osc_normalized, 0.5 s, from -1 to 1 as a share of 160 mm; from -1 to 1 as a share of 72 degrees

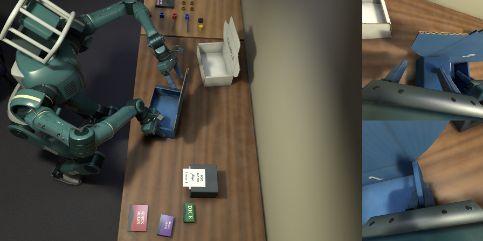R 541 -109 29, 56 -1 -83, -2 -100 0, 9. L 557 131 114, 54 -33 -78, -19 -95 26, 78. Base. Camera 679 -853 1374, -4 52 -85, 98 18 6

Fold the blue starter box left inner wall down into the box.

[0.000, 0.000, 0.000, 0.000, 0.000, 0.000, 0.86, -0.008, -0.174, -0.262, 0.020, 0.004, 0.013, -0.04, 0.000, 0.000, 0.000]
